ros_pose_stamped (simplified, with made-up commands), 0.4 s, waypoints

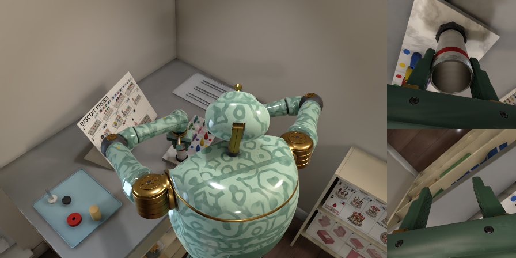R 366 -225 105, 1 0 -100, -6 100 0, 58. L 444 14 123, 13 -9 -99, 57 82 0, 46. Base. Camera -416 314 1215, 63 -26 -73, -37 -93 2
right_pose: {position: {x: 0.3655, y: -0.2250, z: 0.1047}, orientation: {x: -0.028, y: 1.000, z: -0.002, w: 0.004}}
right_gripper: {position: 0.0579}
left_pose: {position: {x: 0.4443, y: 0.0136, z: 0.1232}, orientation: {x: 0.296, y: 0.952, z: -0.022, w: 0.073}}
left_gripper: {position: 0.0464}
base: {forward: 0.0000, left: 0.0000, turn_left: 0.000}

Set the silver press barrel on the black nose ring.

right_pose: {position: {x: 0.3654, y: -0.2249, z: 0.1047}, orientation: {x: -0.028, y: 1.000, z: -0.002, w: 0.004}}
left_pose: {position: {x: 0.4405, y: 0.0153, z: 0.1214}, orientation: {x: 0.296, y: 0.953, z: -0.020, w: 0.060}}
left_gripper: {position: 0.0392}
base: {forward: 0.0000, left: 0.0002, turn_left: 0.000}
